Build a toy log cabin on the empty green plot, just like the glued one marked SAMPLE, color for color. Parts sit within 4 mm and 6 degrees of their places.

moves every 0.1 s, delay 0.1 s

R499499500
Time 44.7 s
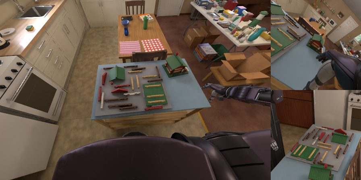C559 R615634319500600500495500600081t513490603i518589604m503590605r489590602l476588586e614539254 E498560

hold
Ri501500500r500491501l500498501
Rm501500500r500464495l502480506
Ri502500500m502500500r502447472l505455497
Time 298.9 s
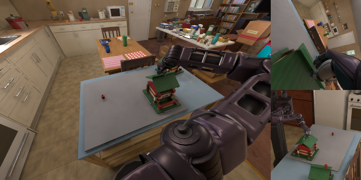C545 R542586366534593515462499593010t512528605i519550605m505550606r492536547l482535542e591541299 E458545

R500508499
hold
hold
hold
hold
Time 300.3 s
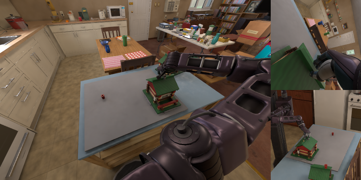C545 R542591366536592515462499593010t512528605i519550605m505550606r492536547l482535542e591541299 E458545

R499504499
R499504499
R499504499
R499504499
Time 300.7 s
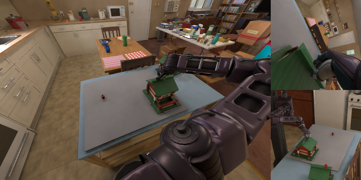C545 R543593366536592515463499593010t512528605i519550605m505550606r492536547l482535542e591541299 E458545

hold
hold
hold
R499497500
R499494500
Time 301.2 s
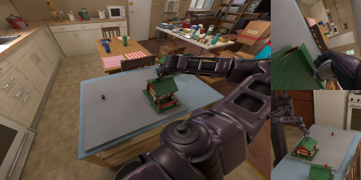C545 R543594366536592516462499593009t512528605i519550605m505549606r492536547l482535542e591541300 E458545

R499492500
R499492499
R499494499
hold
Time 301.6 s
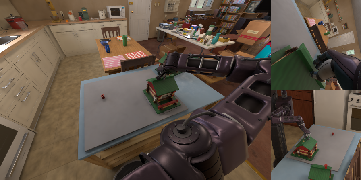C545 R543591366536592515462499593010t512528605i519550605m505550606r492536547l482535542e591541299 E458545

hold
hold
R499500499
R499501499501501499500
R499502500
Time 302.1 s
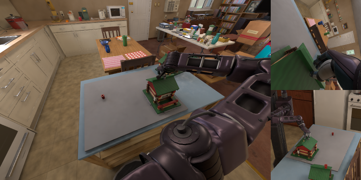C545 R543591366536592515462499593010t512528605i519550605m505550606r492536547l482535542e591541299 E458545

R498503500t501514495m500493497
R498504500
R499505499
R499505499
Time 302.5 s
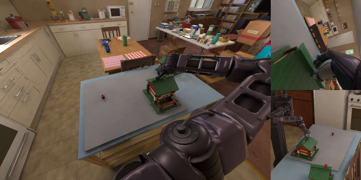C545 R542592366537592516463499593009t513528604i519550605m505550606r492536547l482535542e590541300 E458545

R499504499
hold
hold
R499496499
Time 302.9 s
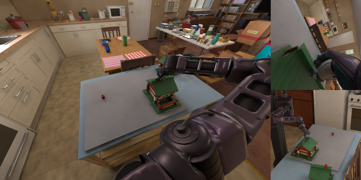C545 R543594366537592516463499593009t513528604i519550605m505550606r492536547l482535542e590541300 E458545

R499493499
R499491500
R499492500
R499494500
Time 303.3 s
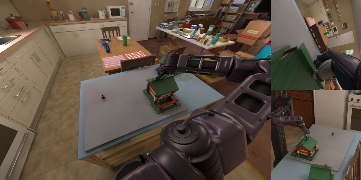C545 R543591366537592515463499593009t513528604i519550605m505550606r492536547l482535542e590541299 E458545

hold
hold
hold
R499501499500498501500
R499502498500497501500
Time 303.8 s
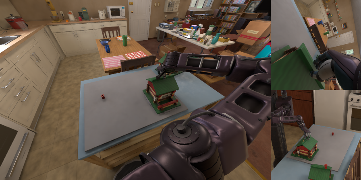C545 R543590366537592516463499593009t513528604i519550605m505550606r492536547l482535542e590541299 E458545

R500502498
R499503499501499500500
R499504500
R499505500
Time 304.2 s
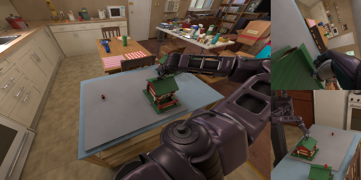C545 R543592366536592517461498592009t513528604i519550605m505550606r492536547l482535542e591540298 E458545

R499504499
R498504499
hold
hold
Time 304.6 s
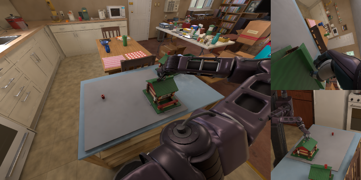C545 R543594366535592517460498592009t513528604i519550605m505550606r492536547l482535542e591540299 E458545

hold
Rt500510497i500496498m500494497
Rt500503499i500499499m500498499
Rt500499500i500501500m500501500
Rt500497500i499503500m500503500
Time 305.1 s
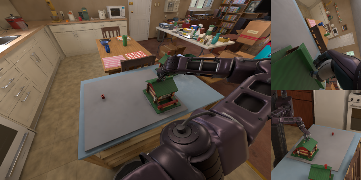C545 R542594366535592517460498592010t513528604i520551605m506550606r492536547l482535542e591540299 E458545

Rt500495500i500505500m500505500
Rt500493500i500507500m500508499r500499503l500499501
Rt500496500i500505500m500506499l500499504
Ri500502500m500503499r500498506
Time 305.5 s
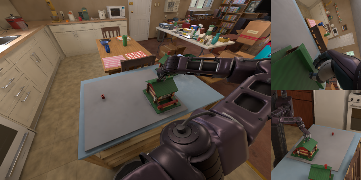C545 R542594366535592517460498592021t513522605i520556605m506556606r492536547l482534543e591540299 E458545

R500499500r500499503l501499505
R499492499
R497484500r500500502l500499503
R484480504
